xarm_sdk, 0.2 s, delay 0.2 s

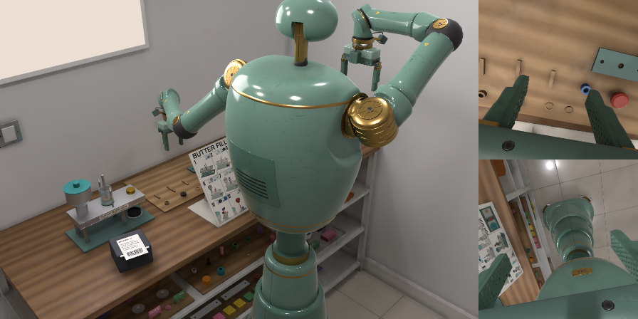R 347 26 551, 0 0 -100, 0 -100 0, 110. L 55 723 177, 0 0 -100, 100 0 0, 64. Base. Camera -962 -834 1113, 58 65 -48, 74 -68 -3
right.set_servo_cartesian([346.8, 26.4, 551.2, -180.0, 0.1, 0.0])
right.set_gripper_position(850)
left.set_servo_cartesian([54.7, 723.3, 176.7, 179.9, 0.2, 90.2])
left.set_gripper_position(493)
base.move(0.0, 0.0, 0.0)

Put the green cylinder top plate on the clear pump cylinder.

right.set_servo_cartesian([347.1, 26.1, 551.1, -180.0, 0.1, 0.0])
left.set_servo_cartesian([54.9, 723.1, 176.8, 179.9, 0.2, 90.2])
base.move(54.8, -1.9, 0.1)
